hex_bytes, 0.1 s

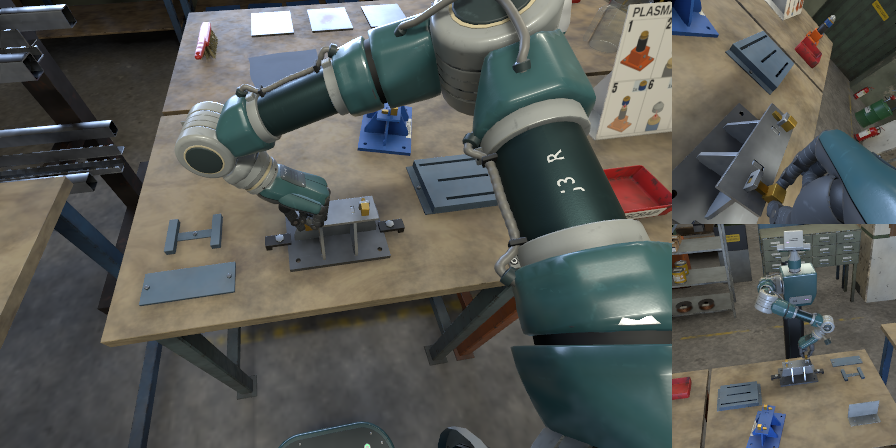R -47 452 329, 4 99 -10, 99 -3 17, 4, tips 15 33 124, 16 57 125, 7 45 63, -10 42 56, -22 42 51. Base. Head -10 54. Camera 555, 0 81 59, 100 0 0

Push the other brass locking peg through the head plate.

8267F98038027F47FFFEF800800800800800800800800800800800800800800800800800800800800
